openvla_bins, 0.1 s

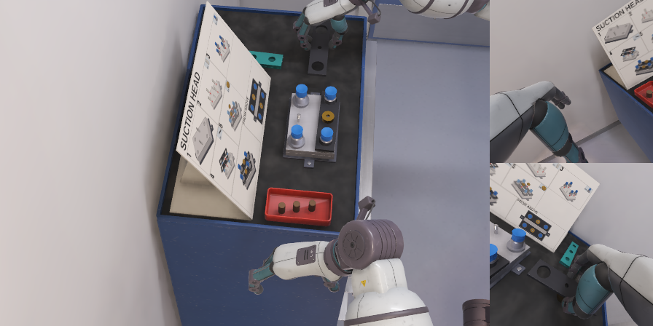R 193 -311 1948, 0 53 85, -99 -11 6, 41, tips 21 27 153, 33 88 154, 9 88 154. L 98 230 1458, 2 55 84, 100 6 -6, 119, tips 22 14 152, 30 -130 154, 6 -130 154. Base. Camera 2489, -2 -55 -84

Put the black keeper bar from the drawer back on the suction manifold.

123 136 112 128 128 128 55 128 128 128 128 128 128 128 128 128 128 128 128 128 128 128 255 128 128 128 128 128 128 128 128 128 128 128 128
